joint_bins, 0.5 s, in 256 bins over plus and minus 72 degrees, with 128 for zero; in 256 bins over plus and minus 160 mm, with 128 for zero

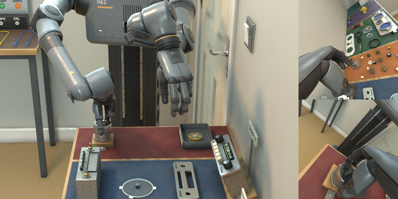R joints 89 16 -106 46 -47 97 30, 499 28 868, 1 2 -100, -99 -16 -1, 68, tips 16 5 124, 27 88 125, 6 89 125, -13 40 63. L joints 71 21 -8 50 3 -91 42, 776 294 1096, 0 0 -100, -82 -57 0, 54, tips 16 -12 124, 27 -82 124, 6 -82 124, -13 -40 67. Torso joints 632. Camera 1886 454 1631, -89 -17 -42, -19 98 0

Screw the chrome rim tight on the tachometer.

146 119 118 145 95 128 55 174 129 129 128 128 128 129 128 128 128 128 128 129 129 128 128 128 128 128 128 142 128 128 128 128 128 128 128 128 128 128 128 128 126
